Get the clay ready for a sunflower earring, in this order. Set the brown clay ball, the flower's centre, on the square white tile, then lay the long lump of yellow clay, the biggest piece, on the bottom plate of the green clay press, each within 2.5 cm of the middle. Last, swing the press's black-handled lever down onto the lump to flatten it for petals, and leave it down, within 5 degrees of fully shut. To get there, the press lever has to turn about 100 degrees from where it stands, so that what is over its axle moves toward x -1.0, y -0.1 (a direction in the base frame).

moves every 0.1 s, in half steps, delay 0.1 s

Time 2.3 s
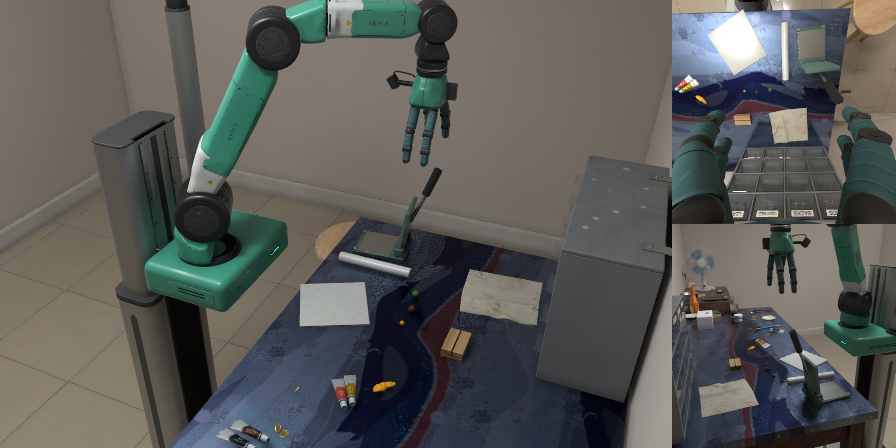C532 R543643558500600500542500591126t518426647i518574647m482574647r482426647e468587552

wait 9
R499502498t500501500i500499500m500499500r500501500
R499518490499504496500t500512500i500488500m500488500r500512500
R498538480497510492500
R494560468495516491500t500510499i500490499m500490499r500510499
R493574460492518490500t500506499i500490499m500490499r500510499
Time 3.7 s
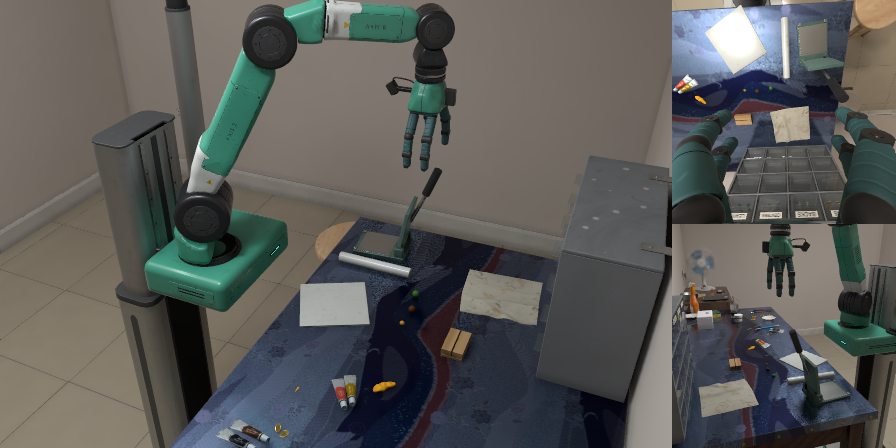C532 R543649555503600499546500589109t518437647i518562647m482562647r482438647e465585551

R494582456492520488500t500506500i500489500m500489500r500511500
R493586454491522486500t500506500i500488500m500488500r500512500
R493590454489522487500t500506500i500488498m500488498r500512498
R493588454489522487500t500507500i500488494m500488494r500512494
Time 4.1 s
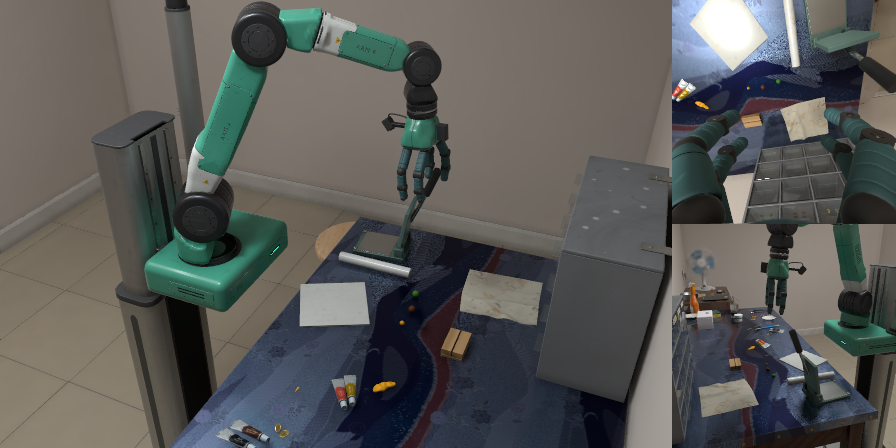C532 R542666545511599492559500581088t518445646i518549647m482549647r482451647e462584549

R494588458489522487500t500508500i500487488m500487488r500513488
R494588458489522487500t500509498i500487486m500487486r500513486
R495592460487522487500t500509495i500489490m500489490r500511490
R496592461488522489500t500509491i500490495m500490495r500510495
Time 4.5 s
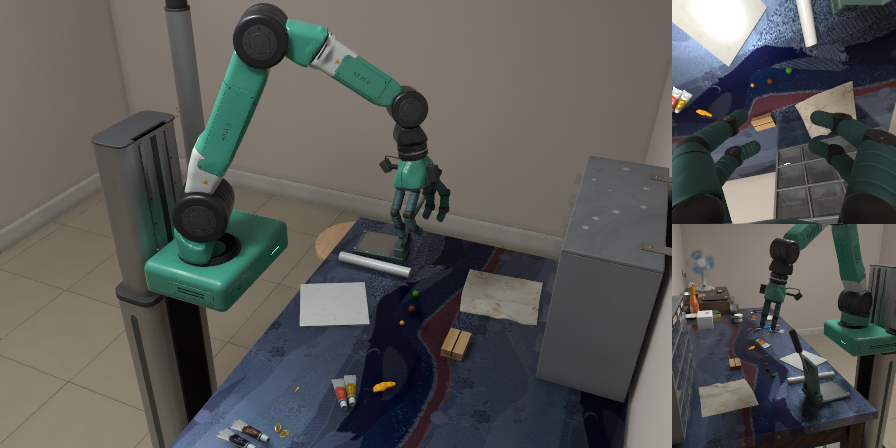C532 R541685536518597482571500571060t518456645i518532633m482532633r482468633e466586548

R495594466488522489500t500511488i500494499m500494499r500506499
R496592468486522490500t500511489i500495500m500495500r500505500
R496592474487520492500t500510493i500497500m500497500r500503500
R498586482489516493500t500509497
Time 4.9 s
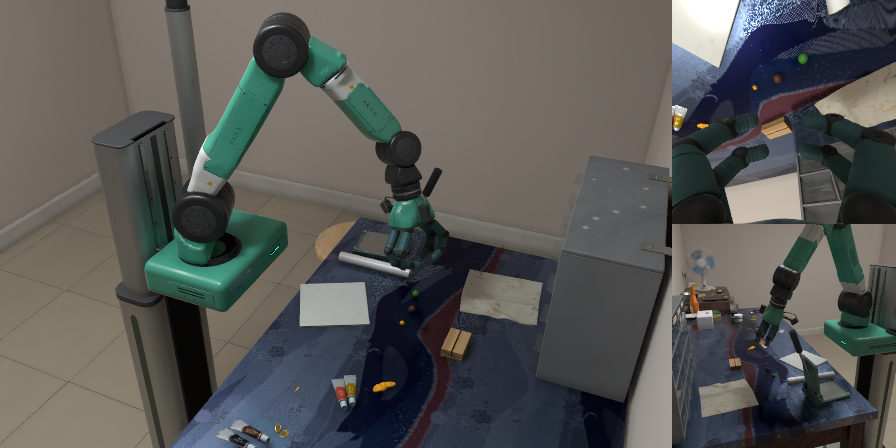C532 R540704528521593470581500559038t518470632i518524631m482524631r482476631e478592548

R498572488494510496500t500499501i500495499m500495499r500505499
R498552494t500504498i500488495m500488495r500512495
R499528498t500502499i500497499m500497499r500503499
Rt500510496i500492496m500492496r500508496
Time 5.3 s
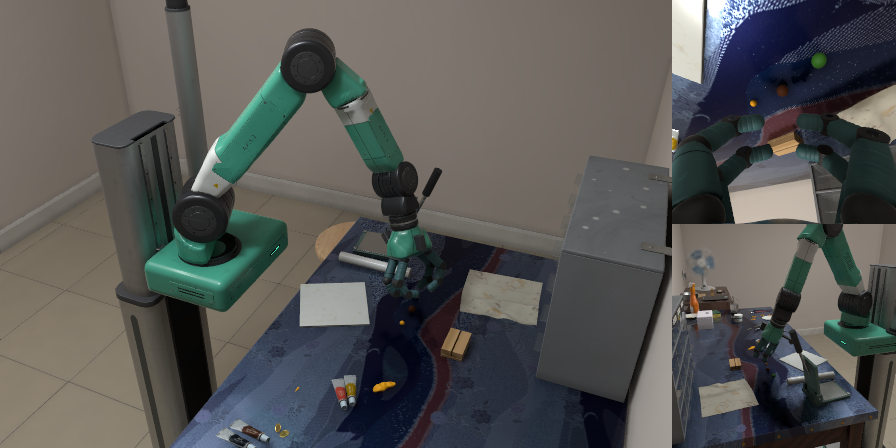C532 R540718526521592466584500554025t518475630i518516628m482516628r482484628e486597548

Rt500502501i500507503m500507503r500493503
hold
hold
R501516497
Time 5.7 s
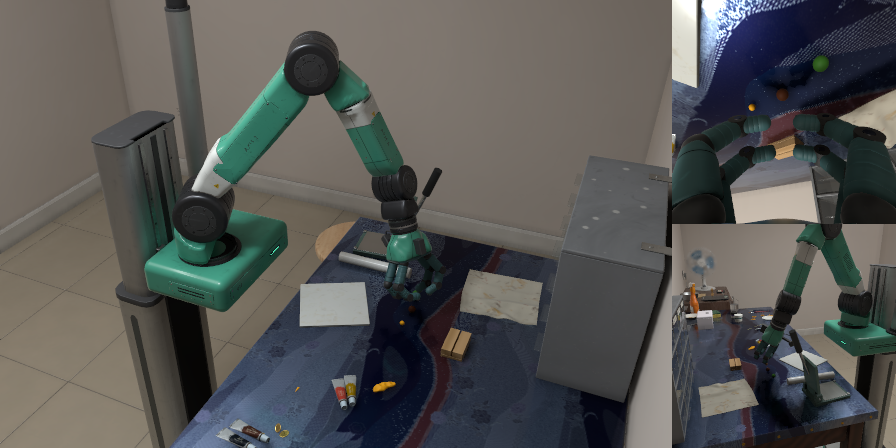C532 R540719526521592466584500554025t518479630i518520630m482520630r482480630e486597548

R501534497
R499548498
R498548501
R498536501
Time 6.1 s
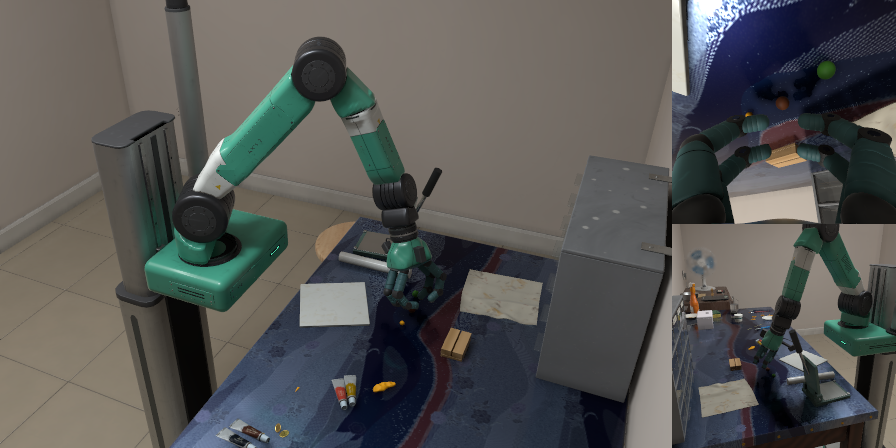C532 R540726526521592466584500554028t518478631i518522631m482522631r482478631e492602548

R502524499
hold
R500504500
hold
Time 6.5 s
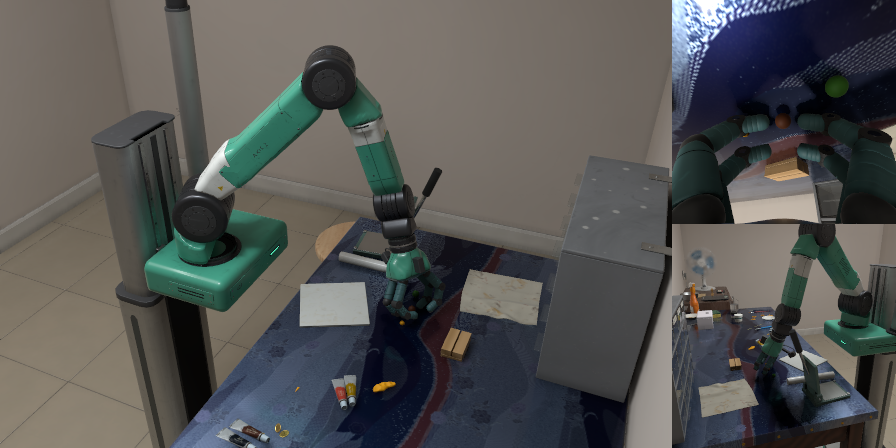C532 R540730526522591466584500554027t518478630i518522630m482522631r482478631e494604548

hold
Rt500506501i500496501m500495500r500505500
hold
Ri500496501m500495500r500505500
Rt500502500i500496500m500495500r500505500
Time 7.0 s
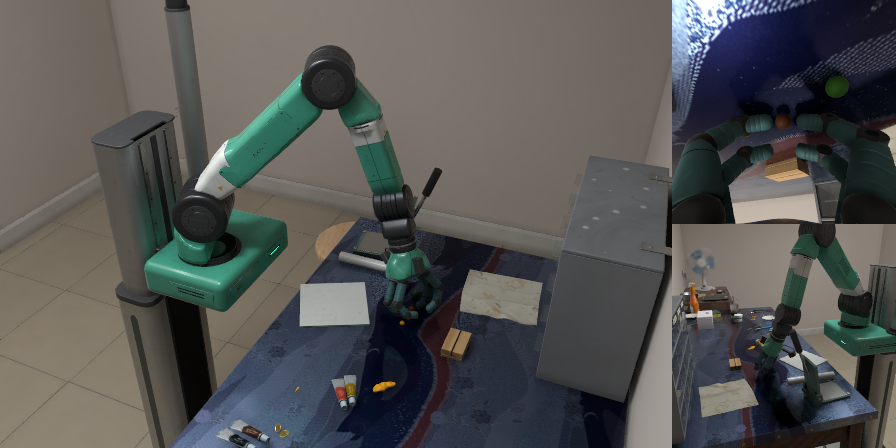C532 R540730526522592466584500553019t518484630i518519630m482518631r482482631e494604548

Ri500496500
Rt500497500i500499500m500499499r500501499
R500500500t500499500i500498500m500497499r500503499
R500492500i500498500
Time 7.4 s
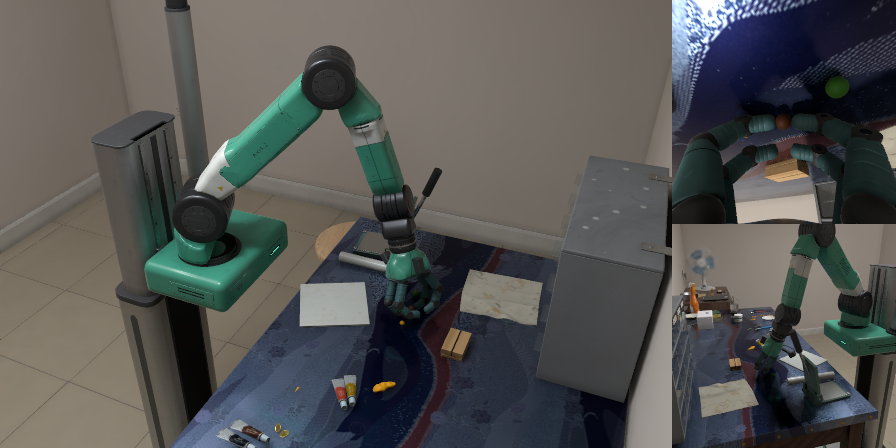C532 R540730526521592466584500553016t518484630i518515630m482514630r482486630e494604548

R500480500t500501500
R502466499t500502500i500498500m500498500r500502500
R502458499
R500460500
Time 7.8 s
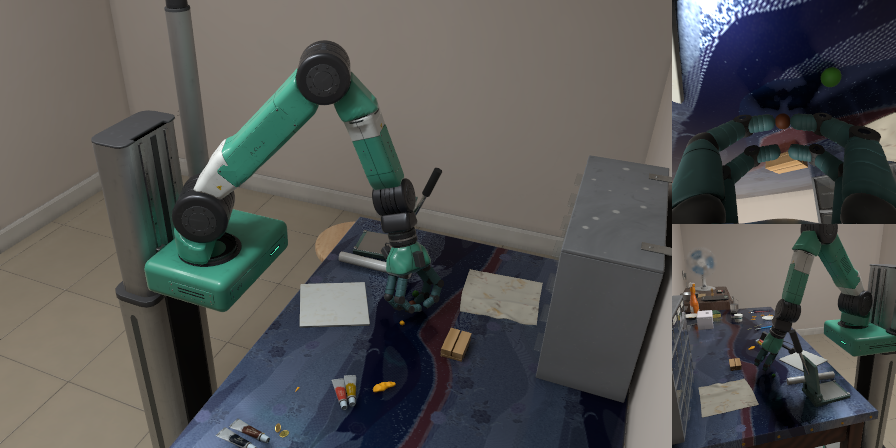C532 R540724526522591466584500554013t518485630i518514630m482512630r482488630e490600548

R500468500t500502499i500498499m500498499r500502499
R500482500t500502500m500499500r500501500
Ri500498500
Rt500501500
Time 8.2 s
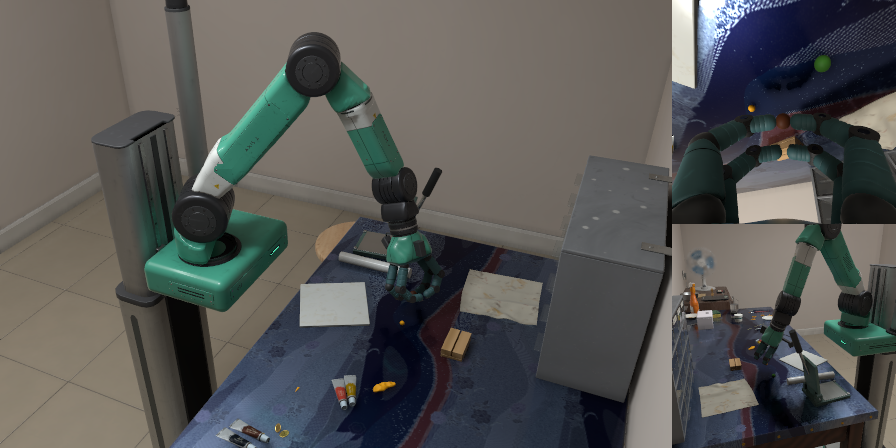C532 R540720526521591466584500554012t518486631i518514631m482510630r482490630e487598548

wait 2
R486500502503494501500
R470500506508486504500
R450498508511480507500
R439498512514474510500
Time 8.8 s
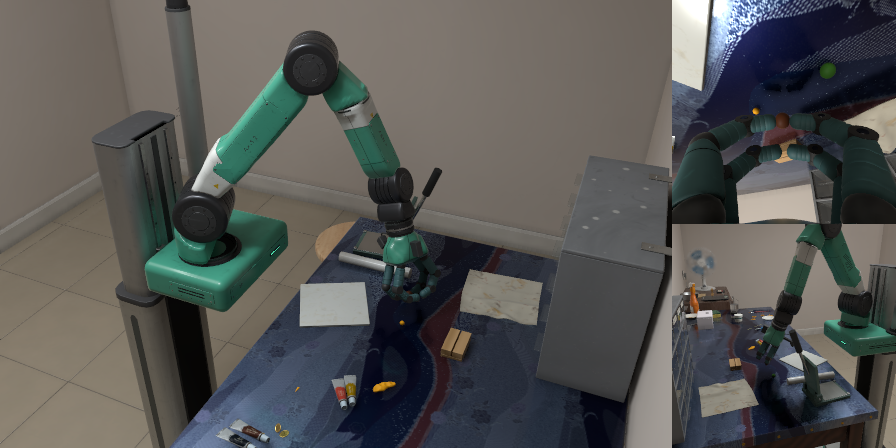C532 R536720526522593470581500559012t518486631i518514631m482510630r482490630e483595546

R433498514515470514500
R431498514515468514500
R430498512513470515500
R433498514513470515500
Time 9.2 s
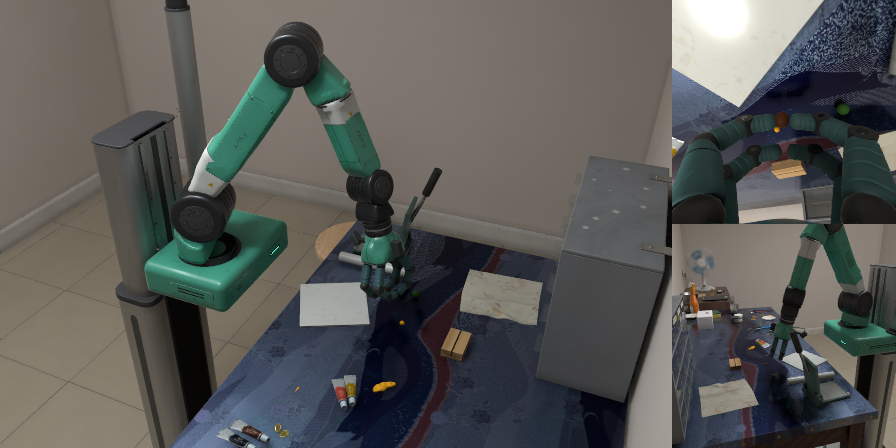C532 R524719529519597482569500573012t518486631i518514631m482510630r482490630e477591544

R433500514512470517500
R431504514512468517500
R434514516511468520500
R439526514509468520500
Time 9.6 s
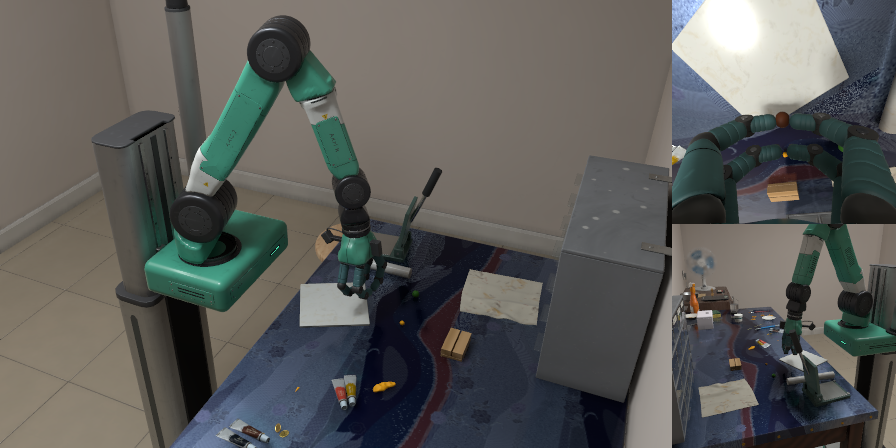C532 R507719533509599495549500587012t518486630i518513631m482510630r482490630e471588541

R455540511507476515500
R470546506505486509500
R484540503502494506500
R496530501
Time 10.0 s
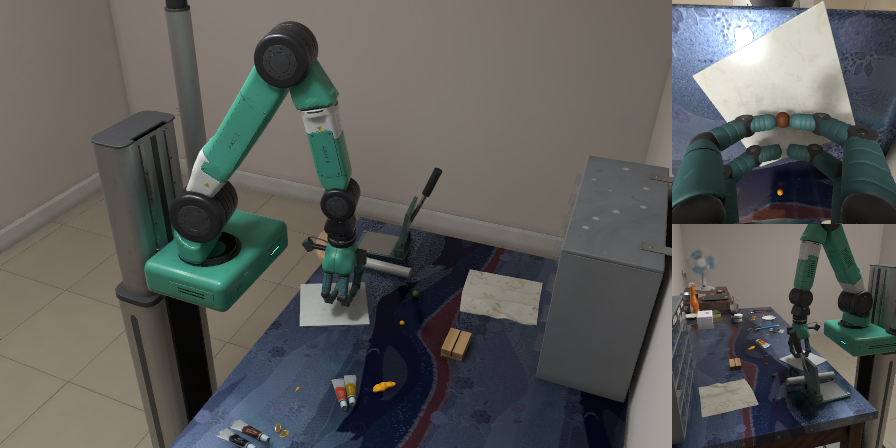C532 R499727534500600500536500593012t518486630i518513631m482510630r482490630e478593539

R498516501500498500500
hold
R500500500
Ri500499500
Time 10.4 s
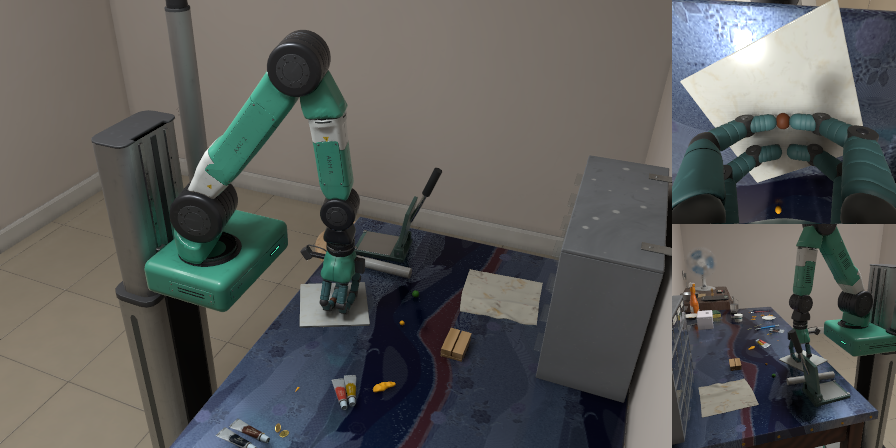C532 R498730535500600500535500594011t518486630i518513630m482510630r482490630e481594538

hold
Rm500501501r500499501
Rt500499500i500501500m500503501r500497501
Rt500497500i500504500m500506501r500494501
Rt500496500i500505500m500507500r500493500
hold
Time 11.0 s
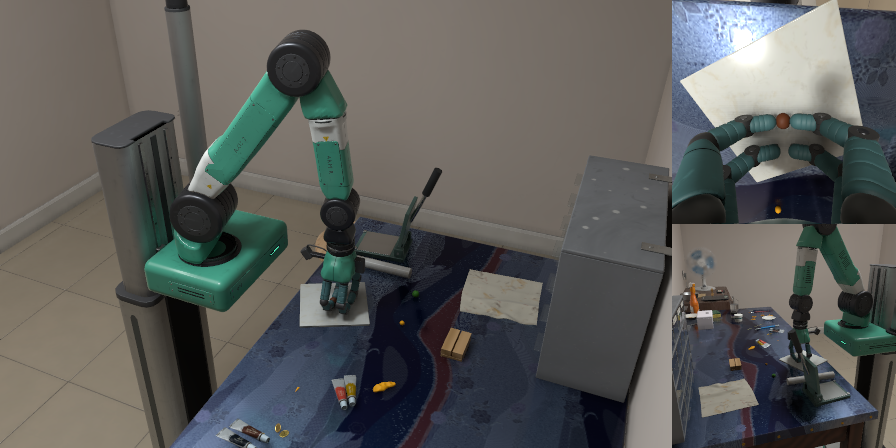C532 R498730535500600500535500594016t518484630i518515631m482514631r482486631e481594538

hold
hold
hold
R500492500
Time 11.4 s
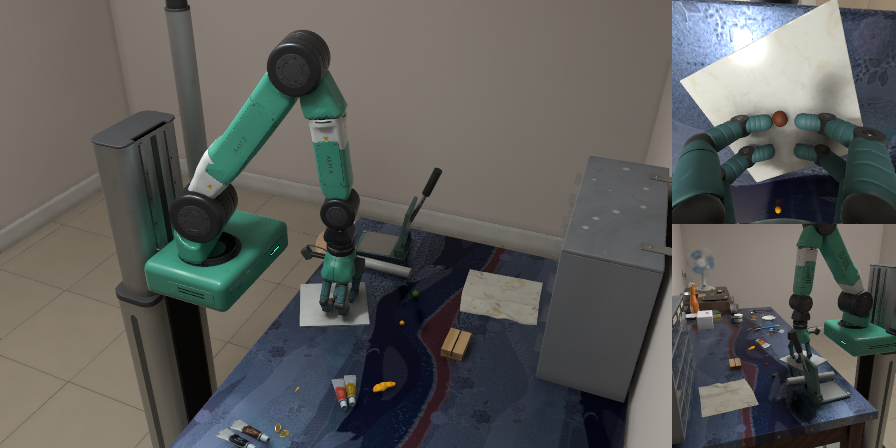C532 R498730535500600500535500594021t518482630i518518631m482518630r482482630e481594538

R499472498
R505450490500498500500t500495500i500505500m500505500r500495500
R513436468500488500500
R522442444500478500500
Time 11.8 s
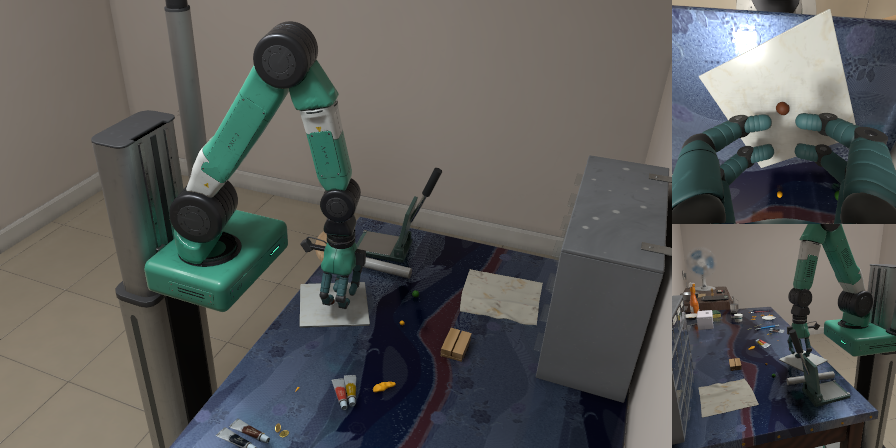C532 R500721532500600500532500595028t518478630i518522631m482521630r482479630e472589538

R531464420500470500500i500501500
R537486408500466500500
R541498400500462500500
R540500398498462501500
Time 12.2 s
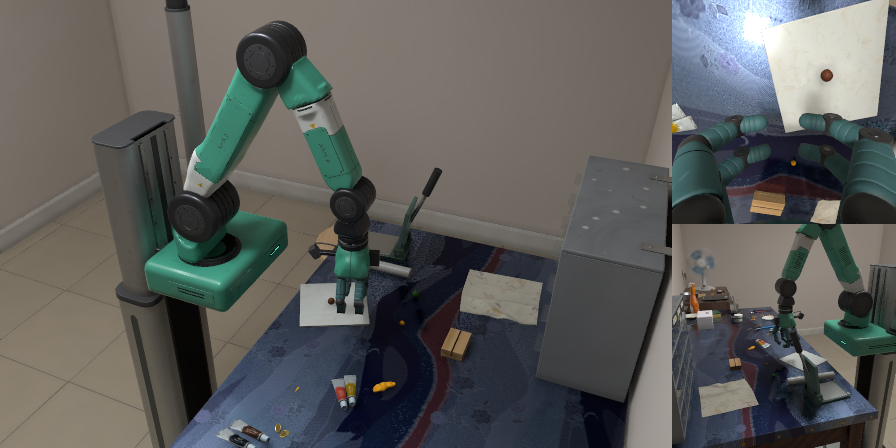C532 R507716514500600501508499600030t518477630i518523631m482523631r482477631e470590530

R538502399498462501500
R540502398498462501500
R540500398500462500500
R538502403499462498500
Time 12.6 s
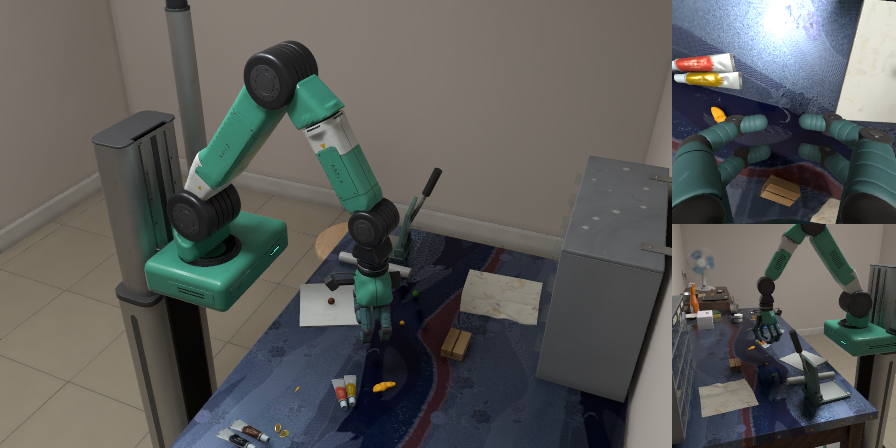C532 R514717495499600501484499599030t518477630i518523631m482523631r482477631e474594521

R537506408497464499500
R533514420497470499500
R522524444498482501500
R511526469500492500500
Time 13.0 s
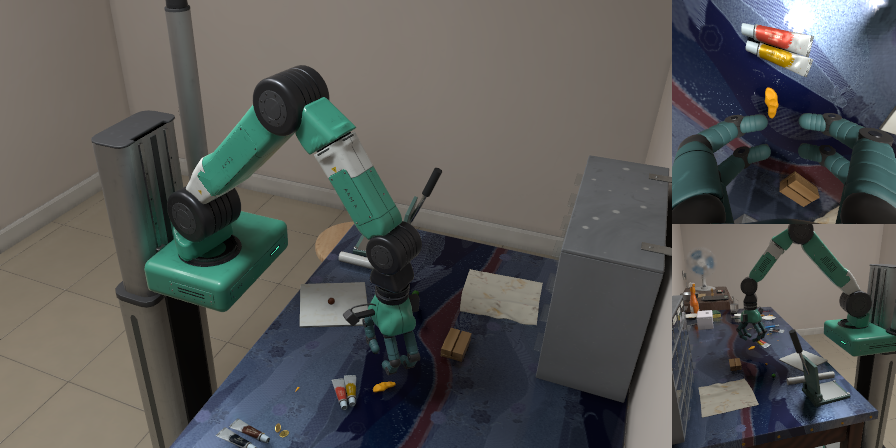C532 R522719476500600500461499592030t518477630i518523631m482523631r482477631e479603509

R506516487
hold
hold
hold
R498516501
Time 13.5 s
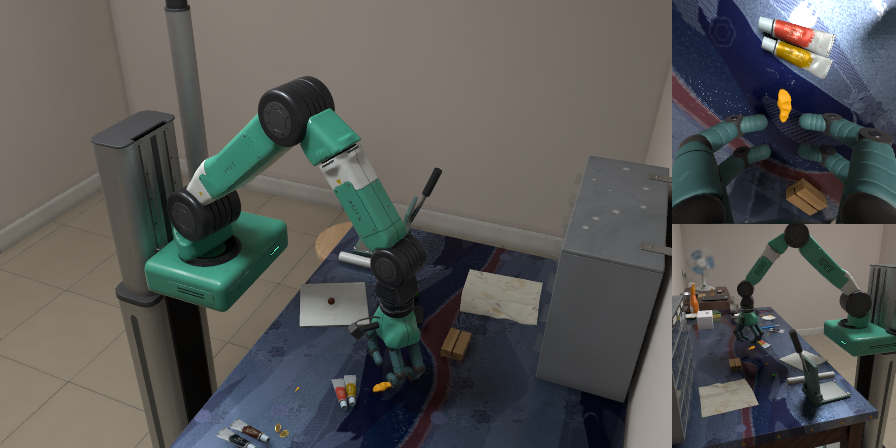C532 R523721475500600500460500592030t518477630i518523631m482523631r482477631e480605507

R498534501
R497544499500502500500
R497542499
R498532501
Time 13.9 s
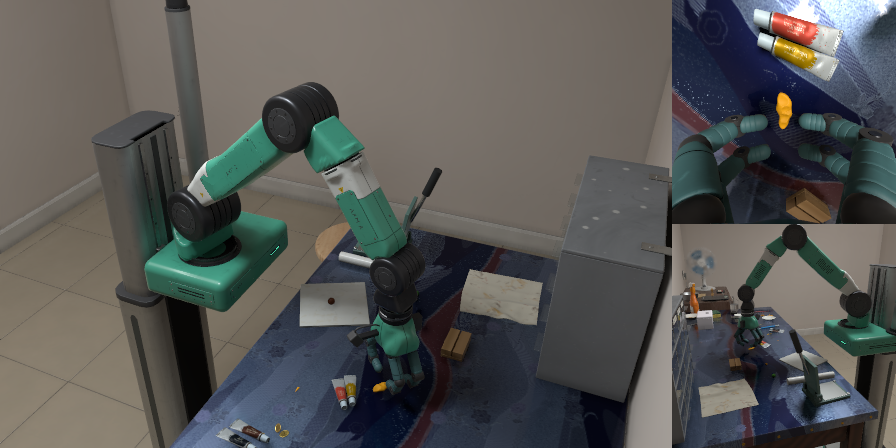C532 R522727475500600500460500592030t518477630i518523631m482523631r482477631e483608505

R498522501
R500512500
hold
hold
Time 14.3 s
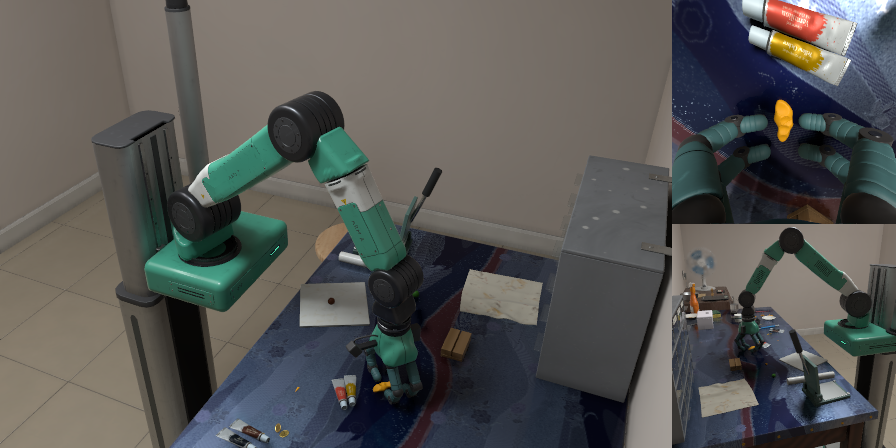C532 R522732475500600500461500592030t518477630i518523631m482523630r482477630e484610504

Rt500506500i500495500m500495500r500505500
hold
Ri500495500m500495500r500505500
Rt500503500i500495500m500495500r500505500
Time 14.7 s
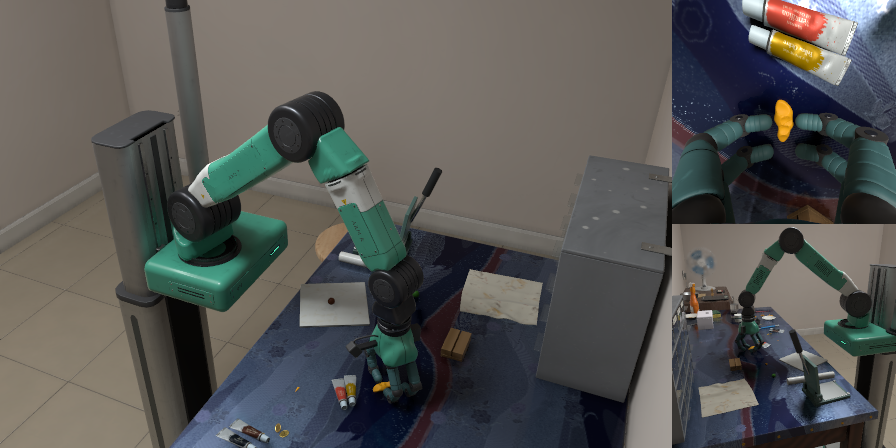C532 R522732475500600500461500592020t518482630i518518630m482519630r482481630e485611504

Ri500495500m500495500r500505500
Rt500502500
Rt500500501i500499500m500499500r500500501
Rt500501499i500497499m500498499r500502499
R500496500m500497499r500503499
R500486500i500496499
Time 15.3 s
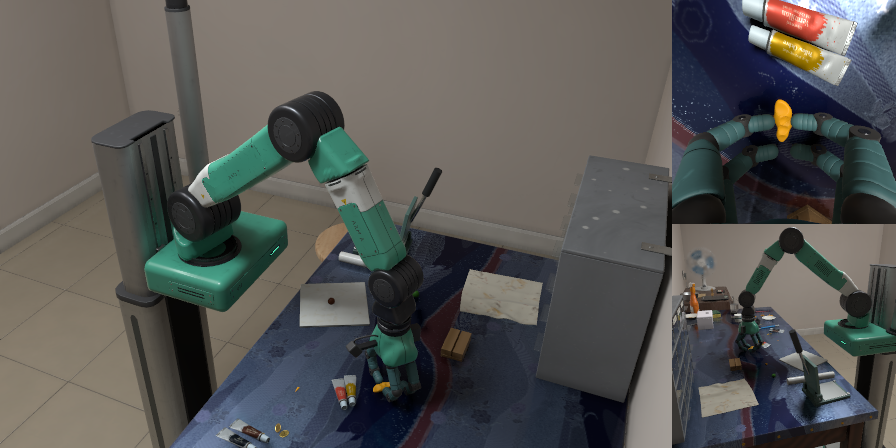C532 R522732475500600500461500592014t518484630i518514631m482514630r482486630e484610504

R500472500t500502500
R500462500r500502500
R500460500i500497499m500499500
R500464500t500502499m500498500
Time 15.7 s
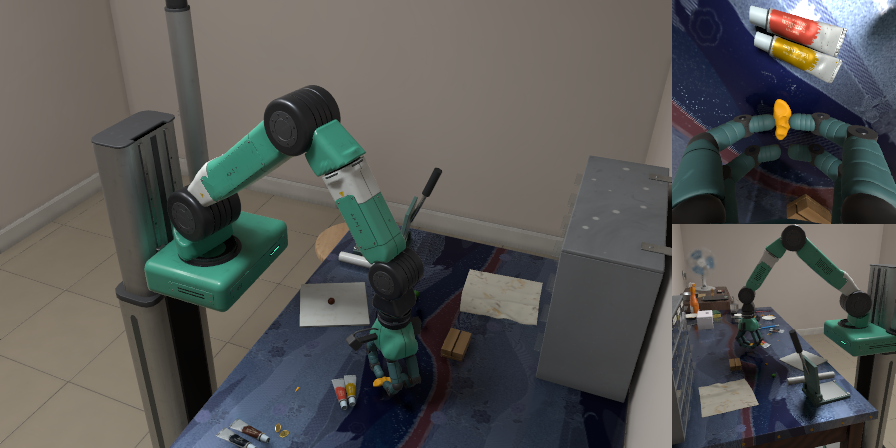C532 R522727475500600500461500592012t518484630i518513630m482511630r482489630e482608505

R500476500m500499500
R500488500
Rt500502500i500498500
R500500500
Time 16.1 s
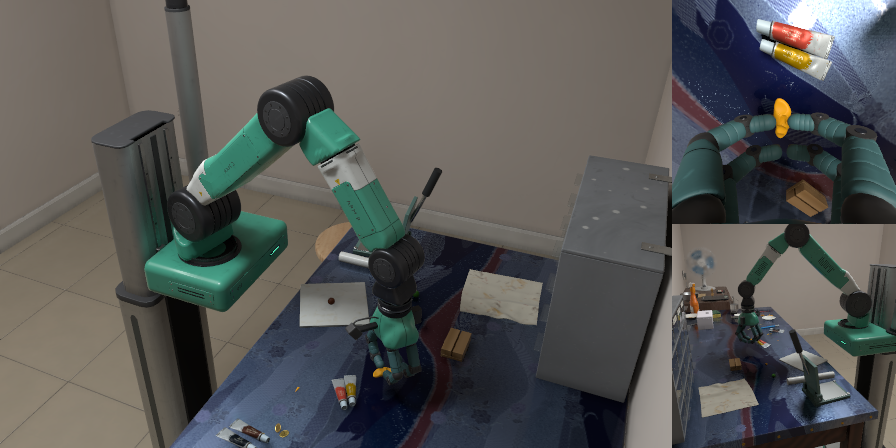C532 R522722475500600500461500592010t518486631i518512631m482510629r482490630e480605507

Rm500500501
R501500502
R496500520500504500500
R494498544499508498500
R488496571501512497500
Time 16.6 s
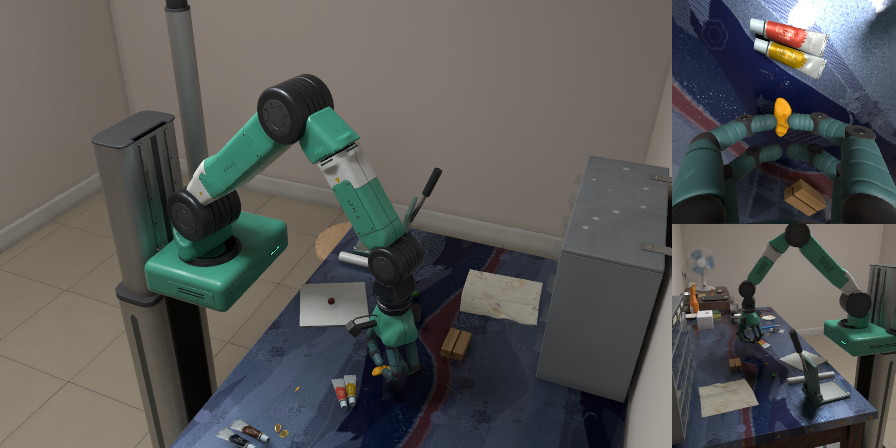C532 R521722479501600500463500593010t518486631i518511631m482510630r482490630e480603510

R485496589501514497500
R483496601501516497500
R483496607501516496500
R483494609503518495500
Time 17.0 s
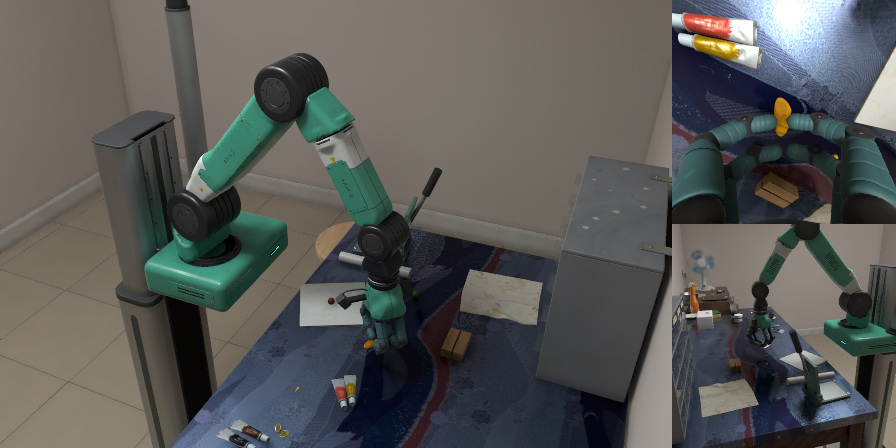C532 R518721499503600500474501597009t518486631i518511631m482510630r482490630e477596521

R483494607503518495500
R482496605503516497500
R483496607501516497500
R483496607501518496500
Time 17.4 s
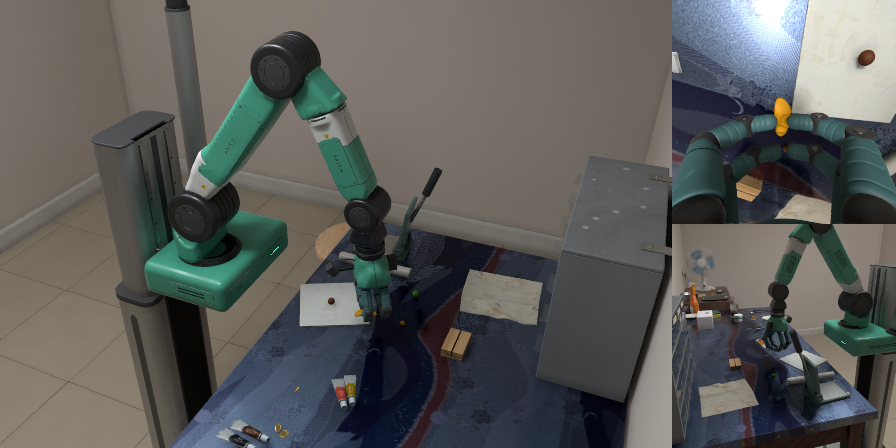C532 R514720521506600500486501599009t518486631i518511631m482510630r482490630e475591533

R483496607503518495500
R481494607503518495500
R483496607501518497500
R483496609501516497500
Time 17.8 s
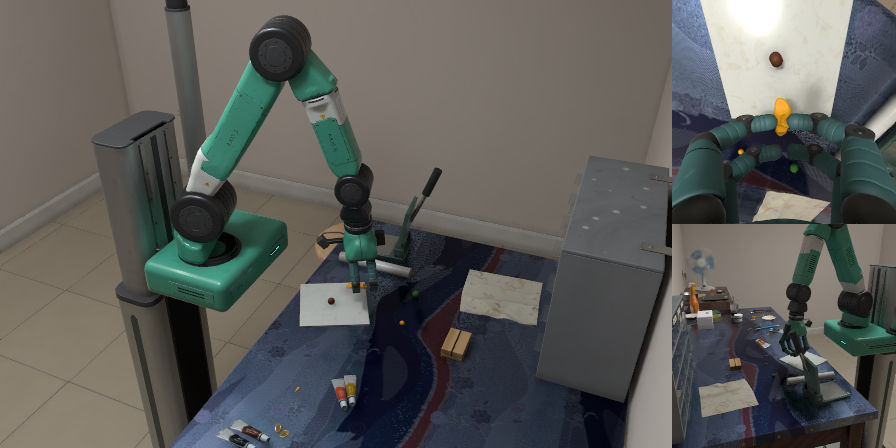C532 R510719544509600499499501600009t518486631i518511631m482510630r482490630e472588546

R483496607501516496500
R483494609503518495500
R481496609503518495500
R483496609501518497500
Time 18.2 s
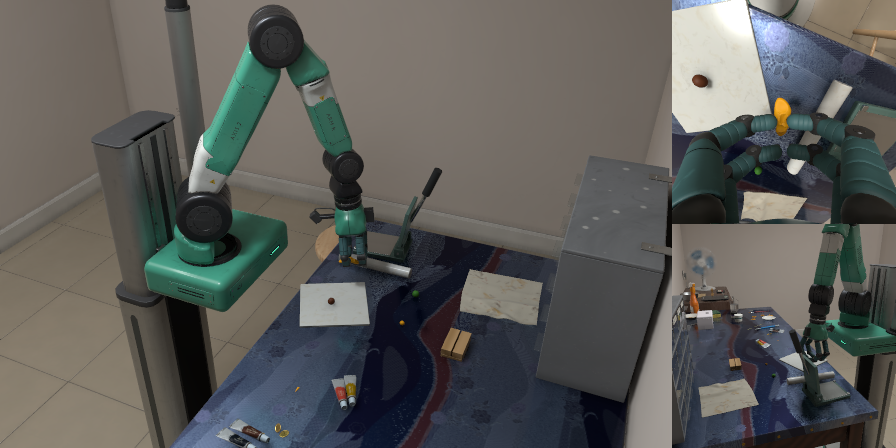C532 R507718566513599498511500599009t518486631i518511631m482510630r482490630e468587559

R481496609501518497500
R483498607501520496500
R486498606501520496500
R510498596501518496500
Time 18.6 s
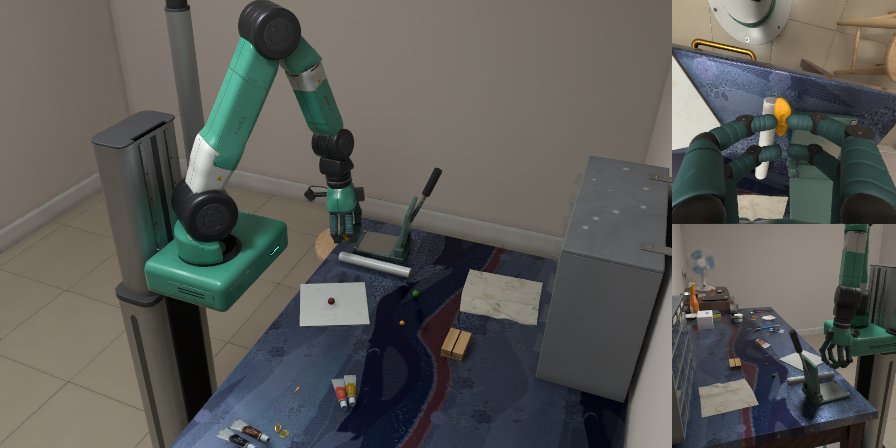C532 R503717588515599496524501597009t518486631i518511631m482510630r482490630e464588573

R540498575501516497500
R568500532501512497500
R582500494
R575502477
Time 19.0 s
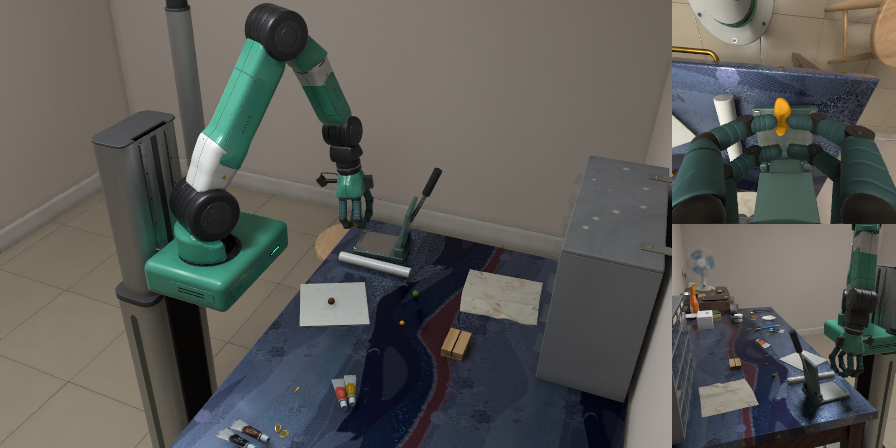C532 R515716597517598494532500595009t518486631i518511631m482510630r482490630e470592577

R554504480
R528502491
hold
R500500500
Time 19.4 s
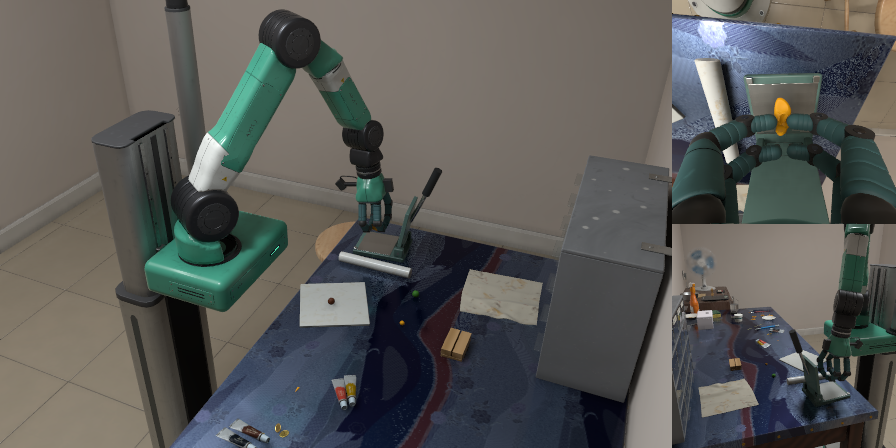C532 R523717594517598495532500595009t518486631i518511631m482510630r482490630e474594576

hold
hold
R508516497
R517532494
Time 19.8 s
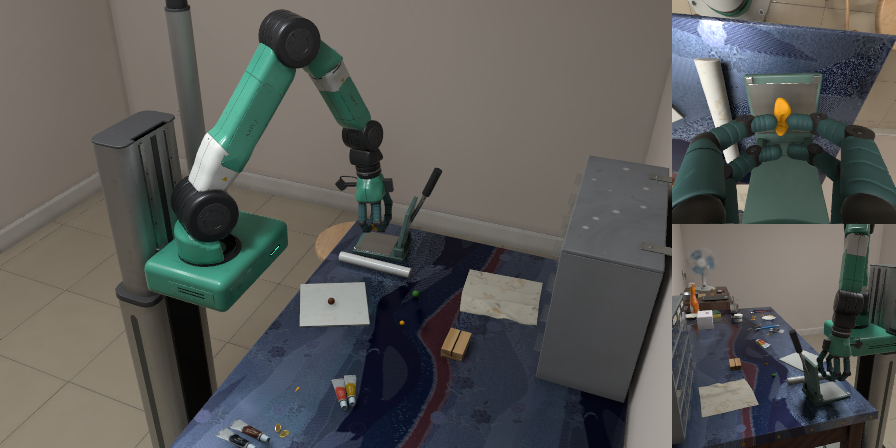C532 R523718594517598495532500595009t518486631i518511631m482510630r482490630e475594576

R519542494
R513542496
R506532498
R504522499
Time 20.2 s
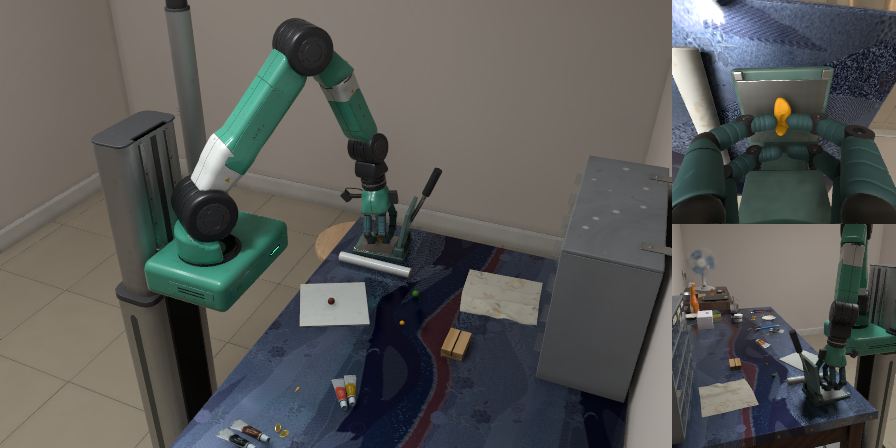C532 R526726593517598495532500595009t518486631i518511631m482510630r482490630e481599579

hold
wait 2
Ri500499500r500499501
Rt500498500i500503500m500504500r500496501
Rt500495500i500507500m500508500r500493501
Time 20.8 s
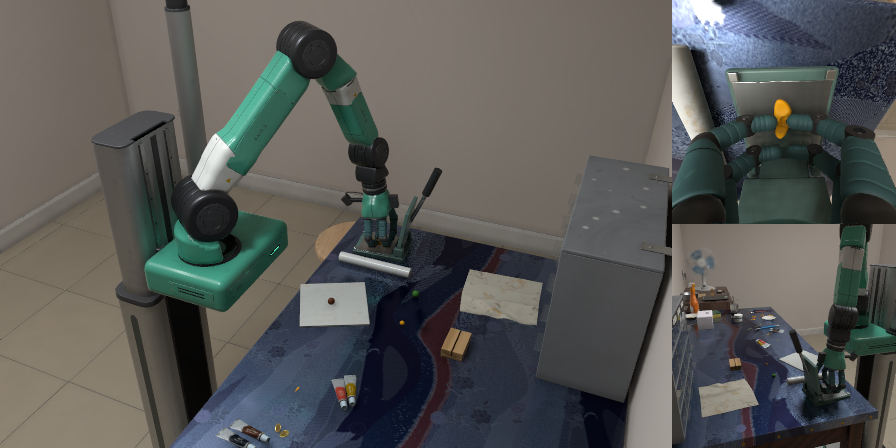C532 R526727593517598495532500595009t518486630i518511630m482511630r482489630e482600579

R500502500t500495500i500508500m500508500r500492500
hold
hold
hold
